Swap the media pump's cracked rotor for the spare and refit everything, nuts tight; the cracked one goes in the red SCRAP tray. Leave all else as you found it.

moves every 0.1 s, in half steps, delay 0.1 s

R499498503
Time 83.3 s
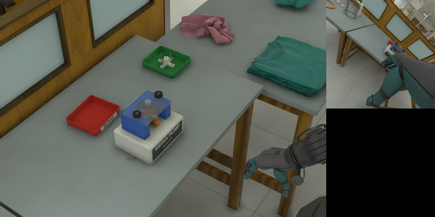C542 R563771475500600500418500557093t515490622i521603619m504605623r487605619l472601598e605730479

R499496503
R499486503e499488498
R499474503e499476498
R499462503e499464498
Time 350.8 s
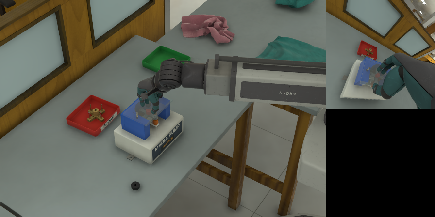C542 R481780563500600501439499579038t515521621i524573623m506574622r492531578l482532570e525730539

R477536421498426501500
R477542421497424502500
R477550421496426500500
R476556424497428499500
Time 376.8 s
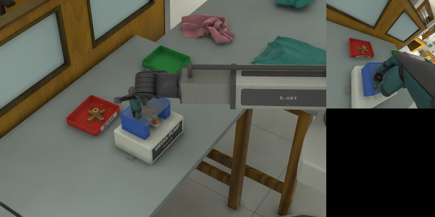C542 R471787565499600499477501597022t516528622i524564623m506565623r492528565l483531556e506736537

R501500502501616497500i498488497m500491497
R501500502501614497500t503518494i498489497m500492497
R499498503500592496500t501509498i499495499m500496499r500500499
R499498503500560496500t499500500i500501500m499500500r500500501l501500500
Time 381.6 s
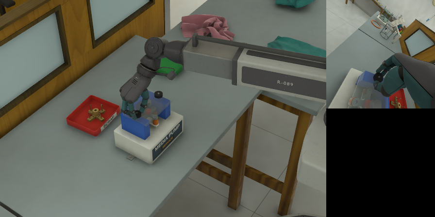C542 R471787565501600500417501444021t515529621i525565623m506565622r492528567l483530558e512736576

R501500502501612502500t504527488i497485495m500488495r500500497
R500500500501610502500t503524490i497486496m500490496r500500497
R500498500503608501500t503522491i497487496
R500500500503606501500
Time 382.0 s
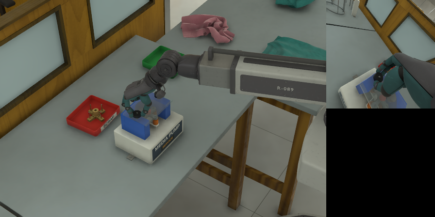C542 R471787565501600499403501526022t515529621i524565623m506566622r492528564l483531556e523736558

R498500501503608501500
R499498503502612499500t504523491i498485496
R499500503502614499500t504526489i498483496m499487495
R499500503503616498500t504528487i497483495
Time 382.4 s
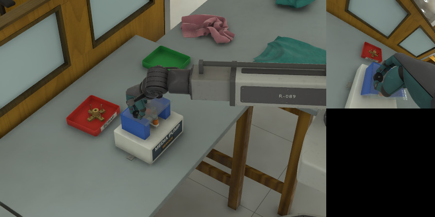C542 R471787565499600498445501583022t515529621i524566623m506566622r492528564l483531556e514736541

R499498503503616498500t504528488i497483495
R500500504501616497500t504526489i497484495m500488495
R500500504501616497500t503525490i498485496m500490496
R499498503501610497500t502519493i498489497m500493497
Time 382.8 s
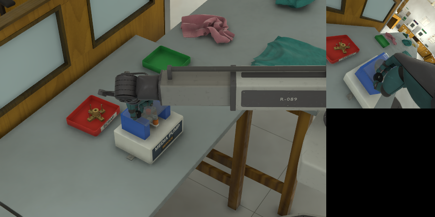C542 R471787565498600500540501592021t516529621i524565623m506565622r492528564l483531556e492736536

R499498503500580496500t500507498i499497499m500498499r500500499
R500498504498546497500t500500499i500501500m500501500r500500501
R502498503499522498500t500499500r499500500
Rt501500500i500501500m500501500r500500499
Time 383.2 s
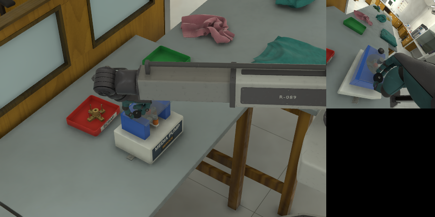C542 R471787565499600500580501560025t515526621i524566623m505566622r492528565l483531556e477736542

Ri500501500m500501500r500500499
Rt501499500i500503500m500503500
R499500503t501495499i500506500m500506500r500500503l500499504
Rt500495500m500505501l499500505
R499500503500470500500t500497500m501504501r499502508l499500506
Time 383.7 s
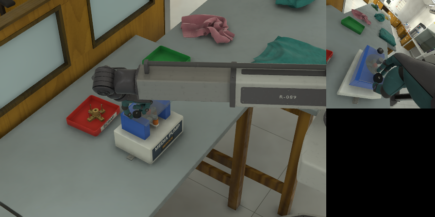C542 R471787565500600500581500559033t516523621i524571623m505571622r492528566l483531558e476736543

R500500500498422501500r499501506l500501509
R500500500498394501500i500501500l500501508
R501498502501386502500t499501500r500501503l500500505
R501498502501384502500r500501503l500501504
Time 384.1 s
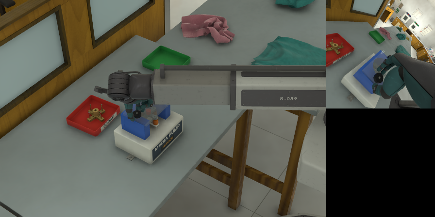C542 R471787565500600499533501594038t516521622i524573623m506573623r492530574l482531567e487736537

R501500502501384502500
R501500502501384502500r500501502
R503500501501384502500l500501502
R503500501499386503500
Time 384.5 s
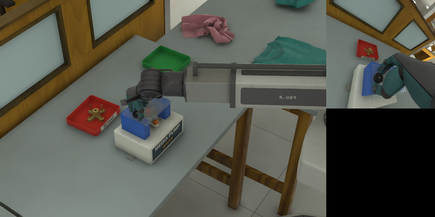C542 R471787565501600500448501586037t515522622i524574623m506573623r492531577l482532569e510736539

R501498502499392503500
R500498504499394503500
R500498504499396503500
R500498504498394501500
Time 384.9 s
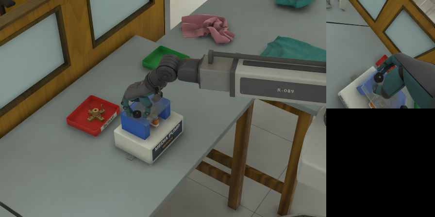C542 R471787565501600501402501520037t515522622i524574623m506573623r492531578l481532570e522736553

R499498503498390501500
R498500504497386502500
R499500505497384502500
R500498504497382499500
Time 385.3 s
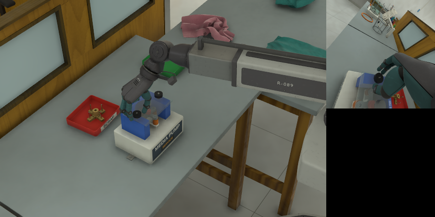C542 R471787565500600502420501440037t515522622i524574623m506573623r492531578l481532570e516736572

R499498503497384499500
R499500503497384499500
R499500503499386498500
R499500503498394497500t500502500i500499500m500497500
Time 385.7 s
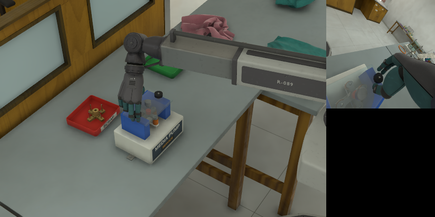C542 R471787565499600501495501400037t515522622i524574623m506573623r492531578l481532570e496736583

R499498503498426497500t500504500i500495500m500495500
R499498503499458498500t500504500i500492500m500495500
Rt500504500i500496500m500495500
Rt500503500i500496500m500495500
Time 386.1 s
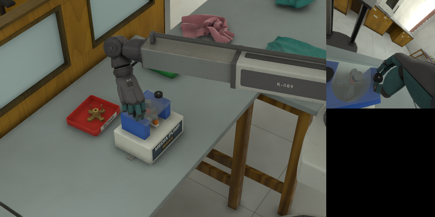C542 R471787565499600500542500409028t515525622i524568623m506568623r492531578l481532570e480736580

Rt500503500i500497500
Rt501510497i499495499m500494498r500500499l501500499
R501500502500514500500t503526490i498488497m499486494r500499496l501499497
R501500502500556500500t505539480i497480493m499479489l502499496
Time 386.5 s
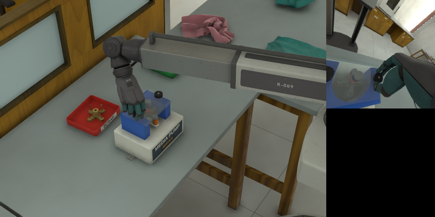C542 R471787565500600500541500409024t515527622i524565623m507566623r492531578l482532570e480736580

R501500502500596500500t505535483i497483495m499481491r500499496l502499496
R501500502500612500500r500499496l502500496
R501498502500616500500t507538480i497481494m497480490r500499496l501499496
R501498502501616502500t507541476i497478492m498477488r500499496l501499496
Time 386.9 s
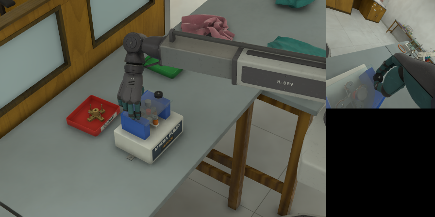C542 R471787565501600501471501404021t514529621i523565623m507565623r492530573l483531564e495736583

R500500500501616502500t507540477i497479492m499479489r500499496l501499496
R500500500501616502500t506538480i497480493m502481491r500499496l501500496
R499498503501616502500t506536480m503483492r500499496
R499500503502612503500t505535481i498480493m503484492r500499496
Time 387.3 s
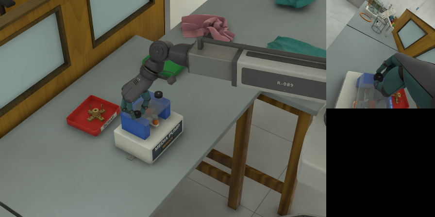C542 R471787565501600500412501452019t515530621i523565622m502563622r492529569l484530560e516736572

R500500500504610502500t504531485i497484495m500485493r500500496l500501498
R500498500503608501500t503527488i497486496m501487494
R498500501501606502500t503524490i497487497m501487495
R498500501503608501500t503523490i497487496r500500497
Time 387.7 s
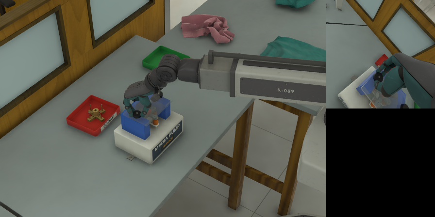C542 R471787565501600499406501533020t514530621i524565623m505565622r492528565l483531557e522736553

R498500501502612499500t504523491m500488495
R499500503502616499500t504526489i497485496m500486494
R499500503502616499500t506534483i497481494m499481491
R499500503502616499500t507538479i497478493m499479490
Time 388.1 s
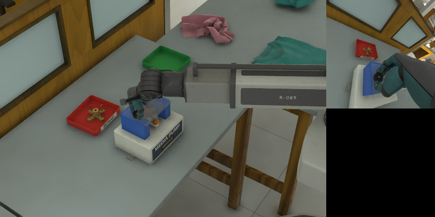C542 R471787565499600499473501596021t514529621i524565623m506565622r492528564l483531556e510736539

R500498504501616497500
R500498504500616496500i496479493m500481491
R499500503500612496500t506537480i495481493
R499498503501582497500t506536482m501483492
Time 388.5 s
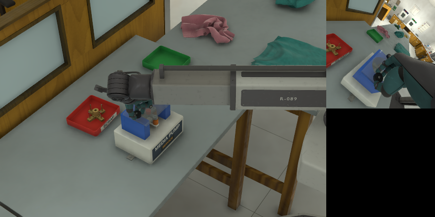C542 R471787565498600500557501582020t514529621i525564623m503563622r492528564l483531556e487736537

R502498503501548497500t505532484i497483494m503485493
R502498503499524498500t505528487i498485495m502487494
Rt505525489i498488496m500488495
Ri497488497
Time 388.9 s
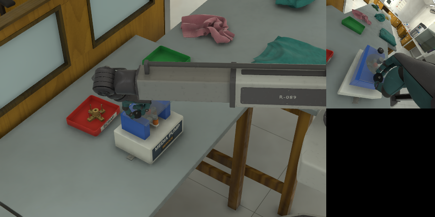C542 R471787565499600500581500559021t513529621i524564622m506564622r492528564l483531556e476736543

Rt506525490m500488495
R501498502t506524490i498488497r499500499
Rt502510497i499495498m500495498r500500499
Rt500499500i500500499m500501500r501500500
Ri500501500r501500500
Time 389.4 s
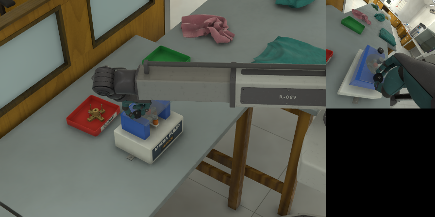C542 R471787565500600500581500559021t513528621i524564622m505565622r492528564l483531556e476736543

Ri500501500m500501500
Rt500500499i500501500m500501500r499500500
Rt500498500i500503500m500503500
Rt500497500i500504501m500504500
R501500502500496500500i500503500
R501500502500458500500t502496500i500505500m500504500r499501504l500500502
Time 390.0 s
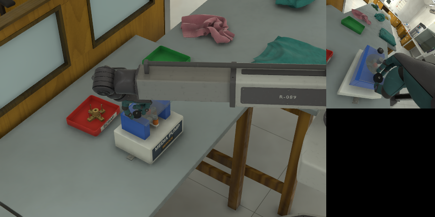C542 R471787565500600500581500559029t512524621i524568622m505569623r493528564l483531556e476736543

R499500503500414500500t502497501i500504500r499501506l499500509
R501500502500394500500t502498501m501503500l500500506
R501500502500388500500r500502508l500501509
R501498502501388502500t501501500i499500500r500502507l500501505
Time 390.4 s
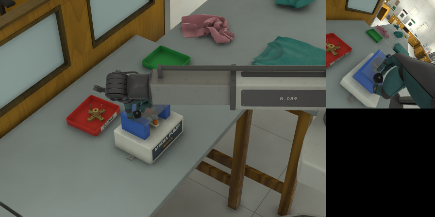C542 R471787565500600500539500592037t514521622i524573623m506573623r492529570l482531562e488736537

R501498502499388503500l499502504
R501500502499388503500l500501502
R501500502501392502500t501501500m500499500r500500501l500500504
R501498502501418502500t500505500i500497500m500495500
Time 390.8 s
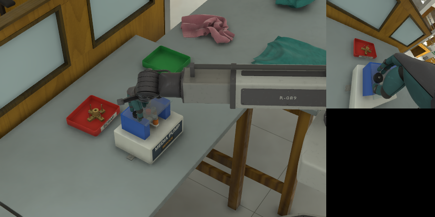C542 R471787565500600499457501590037t515521622i523573623m506574623r492531577l482533568e511736539

R499498503499452503500i500493500l500500502
R499500503499476503500t500504500i500492500m500495500
Rt500504500i500496500m500495500
Rt500504500i500497500
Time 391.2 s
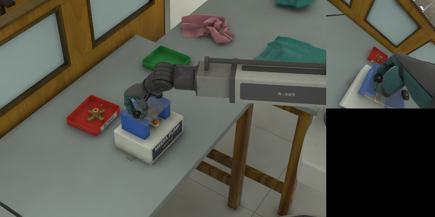C542 R471787565500600500423500564027t515526622i523567623m506569623r492531578l482532570e519736545

Rt501506498i500497499m500497499
R499500503500504500500t503524491i498487497m499489495r500499497l501500498
R501500502500528500500t505539479i497478493m499480490r500499496l501499496
R502500503500554500500t506544474i497475491m499477488r500499496l502499496
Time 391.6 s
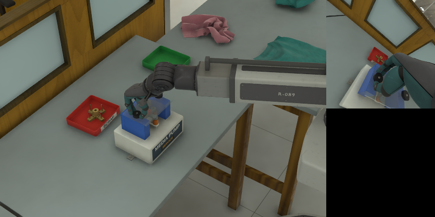C542 R471787565500600500423500564024t515527622i524566623m506567623r492531578l482532570e519736545

R500500504500568500500i497474490m499476488r500499496l502499496
R499498503500570500500i495476491r500499496l502500496
R499498503500556500500t511542475i491480493r500499496l501499496
R499498503500538500500t513538478i490484494m498478489r500499496l501499496
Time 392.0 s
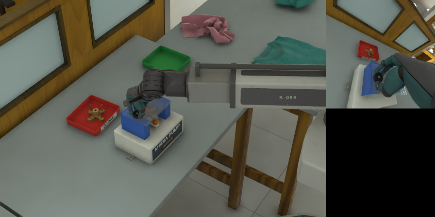C542 R471787565499600500461500592017t509531620i531559621m507566622r492530573l484531564e511736538

R501498506499520498500t514532484i494485495m500482492r500499496l500499496
R503498505499508498500t512528487i496485495m503486494r500499496
Rt510525490i497487496m505489496r500499496
Rt509522491i497488496m501490496r500500496l500501498
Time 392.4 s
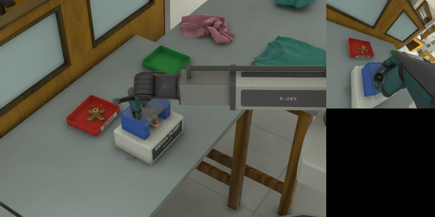C542 R471787565499600500479500598020t513529621i525564623m504564622r492528569l484530559e506736536

Rt506517494i497490498m500492497l500501499
R499500503t502507498i499496499m500497499r499500500
Rt499500500i499500500m500500499r500500502l500500501
Ri500501500m500501500
Rt501500500
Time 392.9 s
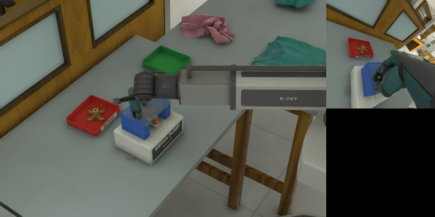C542 R471787565499600500479500598023t513528622i525565623m505565622r492528567l483531557e506736537

Rt501500499i500501500m500501500l500499501
Rt501498499i500503500m500503500
Rt502494499i500507500m500507500r500501503l500500502
Rt502492500i499509500m501509500r499502505l500501505
Rt502496501i499506500m501506500r499502507l500501507
Rt501499501i499501500m501502500r499502506l500501508
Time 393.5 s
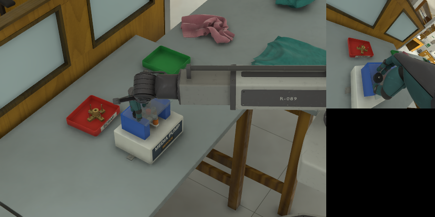C542 R471787565499600500479500598039t514520621i524574623m506574622r492530571l483530562e506736537

R499490503m500498501r500501503l500500502
R499480503t500501500r500501503l500501503
R503464505500498500500t500501500m500499500l500501503
R507448508500494500500t500499500i500502500m500502500l499502504
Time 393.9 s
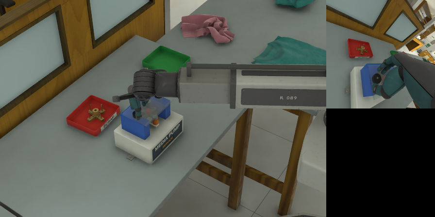C542 R471784565499600500478500598038t515521622i524574623m506573623r491531577l483531567e506734537

R519438517500486500500t500495500i500505500m500506500l500501502
R532438528500474500500t500492500i500509500m500509500l500501502
R541438534500468500500t500490500i500509500m500509500
R542438536500466500500
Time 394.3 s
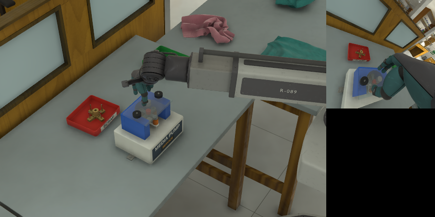C542 R476771569499600500464500593050t515515622i524580623m506581623r491532578l482532570e513724540

R537448532500468500500m500503500l500500501
R529462527500476500500
R521484520500484500500i500501500
R513502514500488500500
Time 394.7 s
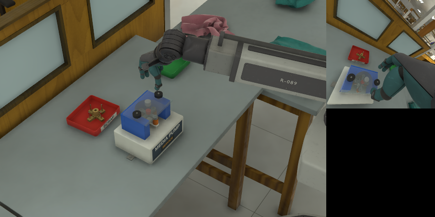C542 R484760575499600500445500584060t515510622i524584623m506585623r491532579l482532570e525714548

R507512508
R502514503
R499510503500500500500
hold
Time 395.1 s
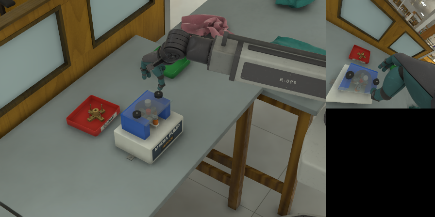C542 R485763576500600500442500582060t515510622i524585623m506585623r491532579l482532570e528716550

hold
hold
hold
hold
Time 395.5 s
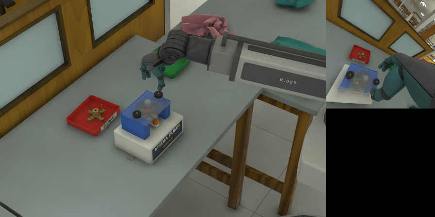C542 R485763576500600500442499582060t515510622i524585623m506585623r491532579l482532570e528716550

hold
hold
hold
hold
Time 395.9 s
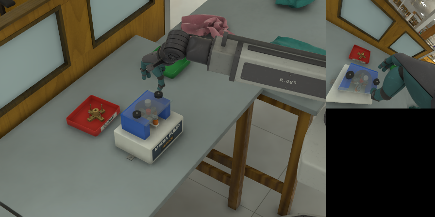C542 R485763576500600500442499582060t515510622i524585623m506585623r491532579l482532570e528716550

done
